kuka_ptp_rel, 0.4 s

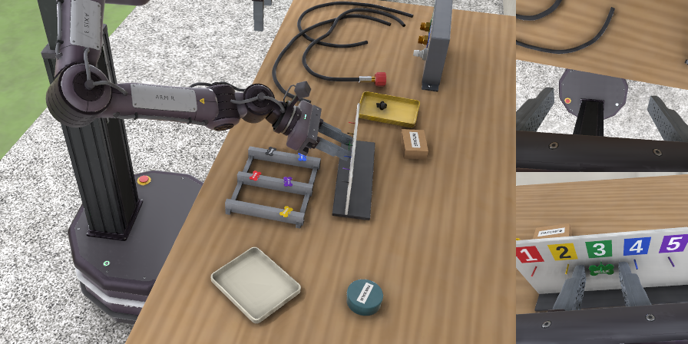R joints 15 60 -52 105 19 -33 61, 588 -283 69, 91 0 -42, 0 -100 0, 38. L joints 146 -3 -129 113 -31 38 -154, 374 -34 229, 0 0 -100, 0 -100 0, 110. Torso joints 755. Camera 577 -1288 892, -13 73 -67, 99 17 0

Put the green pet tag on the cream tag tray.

R: PTP_REL {A1 -0.03, A2 0.10, A3 0.08, A4 0.07, A5 -0.14, A6 0.01, A7 0.17}
R: GRIP(30.4)
